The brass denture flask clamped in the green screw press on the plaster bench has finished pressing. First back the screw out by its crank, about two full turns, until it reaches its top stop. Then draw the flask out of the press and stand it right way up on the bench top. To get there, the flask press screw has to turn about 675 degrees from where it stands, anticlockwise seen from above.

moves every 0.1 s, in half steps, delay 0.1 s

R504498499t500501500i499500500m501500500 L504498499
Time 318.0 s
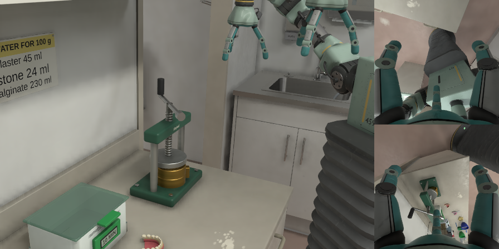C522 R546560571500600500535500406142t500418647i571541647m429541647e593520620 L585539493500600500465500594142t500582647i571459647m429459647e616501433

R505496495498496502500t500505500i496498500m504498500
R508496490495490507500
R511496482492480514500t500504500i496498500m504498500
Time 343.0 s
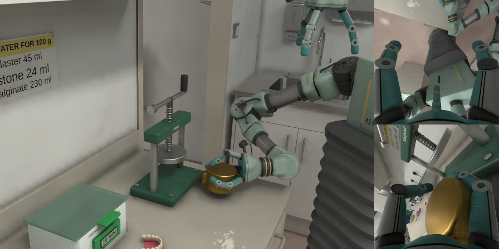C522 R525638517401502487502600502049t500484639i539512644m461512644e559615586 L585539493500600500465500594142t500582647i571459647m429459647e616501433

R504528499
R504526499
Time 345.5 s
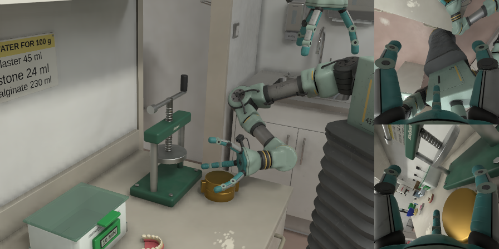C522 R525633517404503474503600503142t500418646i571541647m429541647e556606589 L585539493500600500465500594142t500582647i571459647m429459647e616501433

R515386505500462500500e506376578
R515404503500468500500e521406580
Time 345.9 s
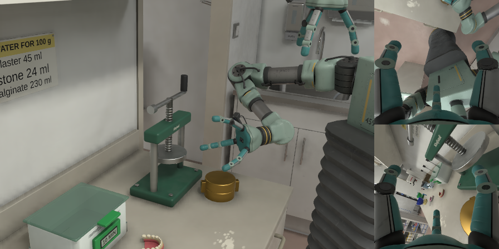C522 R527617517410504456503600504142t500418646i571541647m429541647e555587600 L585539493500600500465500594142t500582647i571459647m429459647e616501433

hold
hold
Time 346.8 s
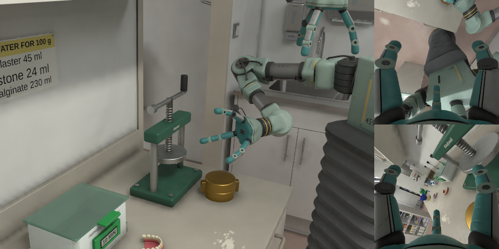C522 R528612517413504451502600504142t500418646i571541647m429541647e558582607 L585539493500600500465500594142t500582647i571459647m429459647e616501433

hold
hold
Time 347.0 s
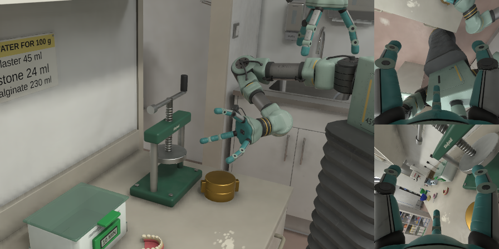C522 R528612517413504451502600504142t500418646i571541647m429541647e558582607 L585539493500600500465500594142t500582647i571459647m429459647e616501433

hold
hold
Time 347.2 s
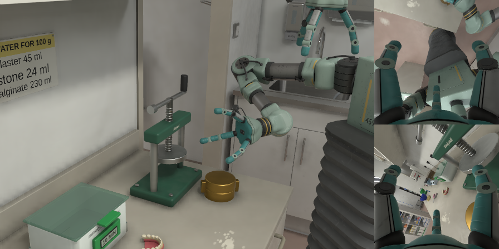C522 R528612517413504451502600504142t500418646i571541647m429541647e558582607 L585539493500600500465500594142t500582647i571459647m429459647e616501433

hold
hold
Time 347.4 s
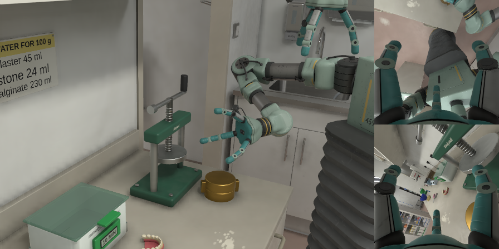C522 R528612517413504451502600504142t500418646i571541647m429541647e558582606 L585539493500600500465500594142t500582647i571459647m429459647e616501433

done
